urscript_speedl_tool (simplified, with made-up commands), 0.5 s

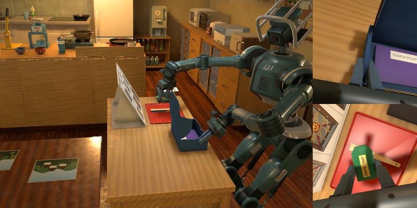R 58 654 1617, -20 96 20, 74 1 68, 43. L 235 709 1205, -72 68 -11, -16 0 99, 9. Base. Camera 847, 1 40 92, 100 -3 0

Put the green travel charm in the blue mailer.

right: speedl(in_tool([-0.261, -0.043, -0.067, 0.40, 0.09, -1.25]), a=5)
right: rq_move(169)
left: speedl(in_tool([0.000, 0.000, 0.000, 0.00, 0.00, 0.00]), a=5)
left: rq_move(240)
set_base([0.000, 0.000, 0.000])
